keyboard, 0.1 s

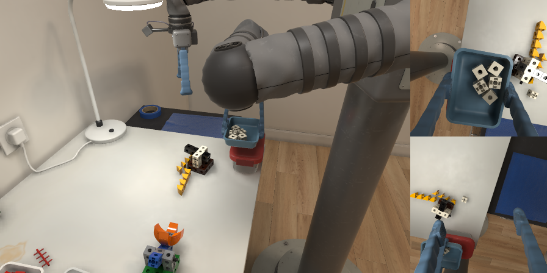R -72 329 820, 0 100 0, -16 0 99, 124. L 99 430 693, -3 99 -16, -97 1 23, 89. Camera 553, -1 54 84, 100 2 0

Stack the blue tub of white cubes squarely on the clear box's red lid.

L> d6 f4 w5 x6
